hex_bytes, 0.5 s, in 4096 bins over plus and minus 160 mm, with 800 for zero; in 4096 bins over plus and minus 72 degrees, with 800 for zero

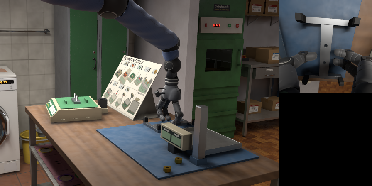R 152 469 1556, 0 100 0, -46 0 89, 46, tips 0 -35 159, 15 33 160, -15 33 160. Base. Camera 493, 1 21 98, 100 -3 0

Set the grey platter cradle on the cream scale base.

7F980188C800800800B22800800800800800800800800800800800800
